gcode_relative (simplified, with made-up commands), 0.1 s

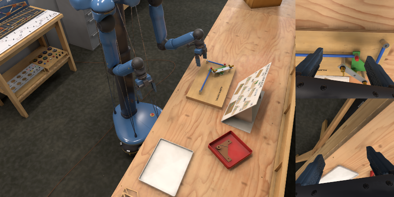R 411 -215 169, 35 0 -94, 28 95 11, 94. L 459 318 144, 24 7 -97, -16 99 3, 94. Base. Camera 1172 -944 1286, -49 46 -74, 72 70 -3

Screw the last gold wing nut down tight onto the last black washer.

T2 G91 G1 X-10.5 Y-3.2 Z4.4 A0.4 B-1.2 C0.0 S94.0
